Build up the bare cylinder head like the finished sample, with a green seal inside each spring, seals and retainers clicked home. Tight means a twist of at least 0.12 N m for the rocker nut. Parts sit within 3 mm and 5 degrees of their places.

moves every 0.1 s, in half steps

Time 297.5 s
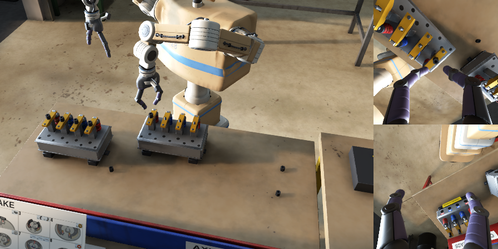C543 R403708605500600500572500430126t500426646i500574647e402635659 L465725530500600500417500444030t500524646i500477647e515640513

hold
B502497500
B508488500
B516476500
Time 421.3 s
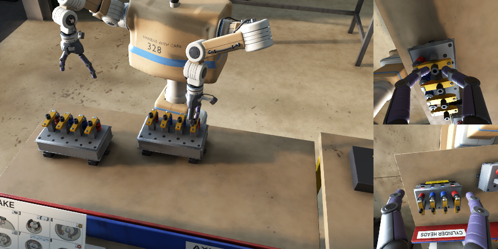C543 R391708559500600500594500467126t500426646i500574647e367635607 L508737520500600500472500404024t500521646i500480647e557642518

L504498501500388500500e501506496
L504498501500388500500
L504498501500390500500
L503498503500390500500
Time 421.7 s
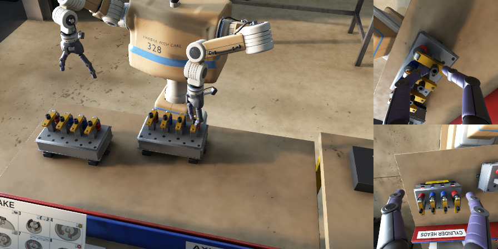C543 R391708559500600500594500467126t500426646i500574647e367635607 L509737520500600500550500413024t500521646i500480647e558644517

L503498503500390500500e501506498
L503498503500390500500
L503498503500390500500
L503498503500392500500
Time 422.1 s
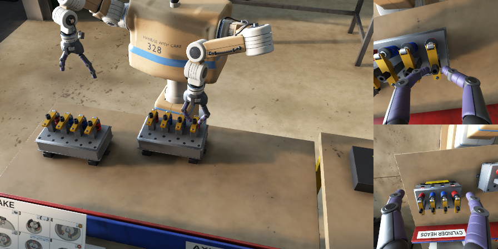C543 R391708559500600500594500467126t500426646i500574647e367635607 L509737520500600500594500466024t500521646i500480647e558645516

L503498503500392500500e501504496
L503498505500398500500
L501496504500436500500
L501498502499476502500
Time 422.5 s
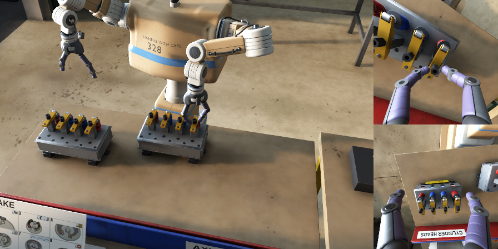C543 R391708559500600500594500467126t500426646i500574647e367635607 L509737520500600500595500532024t500521646i500480647e558646516

hold
L502498501500500500500
hold
hold
